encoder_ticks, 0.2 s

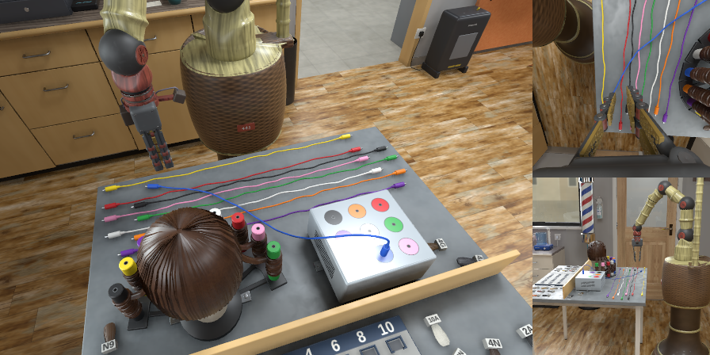R joints 32 1 46 99 -2 34 51, 419 -252 132, -2 -2 -100, 99 15 -2, 22. Torso joints 237. Base. Camera 1037 -116 674, -66 14 -74, 23 97 -2
2415,2061,2575,3172,2023,2434,2630,22,237,0,0,2048

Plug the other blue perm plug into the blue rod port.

2472,2072,2595,3173,2028,2383,2632,22,237,0,0,2048
